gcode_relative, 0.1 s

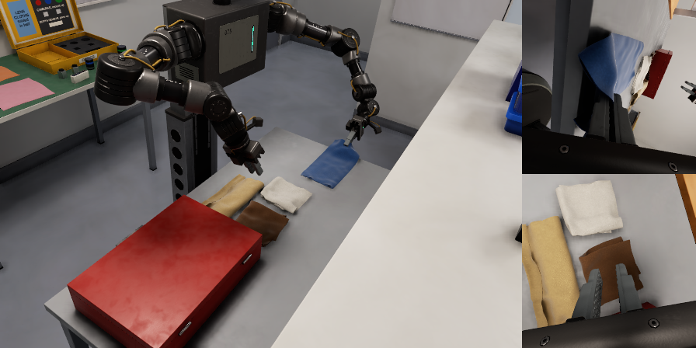R 460 -305 211, 22 41 -88, 97 0 24, 19. L 506 289 42, 5 -90 -44, 2 -44 90, 3. Base. Camera 1027 -1113 941, -45 66 -60, 80 60 7

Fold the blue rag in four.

T2 G91 G1 X0.1 Y-3.9 Z6.7 A2.3 B-0.1 C-0.1 S0.0
